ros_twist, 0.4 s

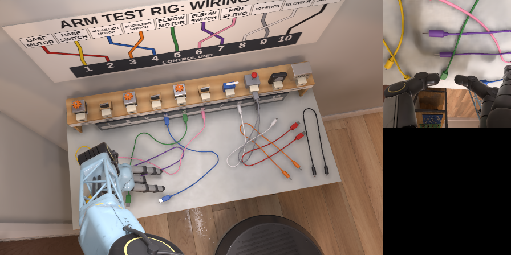R 532 520 42, -21 -5 -98, 0 -100 5, 30, tips 0 -28 158, 30 125 157, 0 26 160, -30 119 162. Base. Camera 362 338 1157, 28 -8 -96, -27 -96 0

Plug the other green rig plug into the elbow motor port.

twist: {linear: {x: -0.015, y: 0.002, z: -0.024}, angular: {x: 0.00, y: 0.00, z: -0.02}}
gripper: {position: 0.026}
thumb: {thumb_x: 0.000, thumb_y: 0.003, thumb_z: -0.002}
index: {index_x: 0.000, index_y: -0.006, index_z: 0.006}
middle: {middle_x: 0.000, middle_y: -0.009, middle_z: -0.002}
ring: {ring_x: 0.000, ring_y: 0.002, ring_z: 0.000}
cmd_vel: {linear: {x: 0.000, y: 0.000}, angular: {z: 0.000}}
